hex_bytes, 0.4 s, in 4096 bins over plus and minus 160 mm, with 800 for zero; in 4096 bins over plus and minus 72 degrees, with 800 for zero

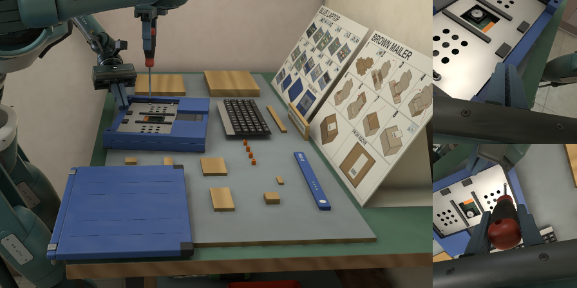R -163 306 1447, -1 100 -1, 18 1 98, 33. L -229 457 1399, 34 56 -75, -91 1 -41, 3. Base. Camera 506, 1 37 93, 100 -3 0

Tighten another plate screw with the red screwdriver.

8097FB7877F97FB799D56800800800800800800F0A800800800
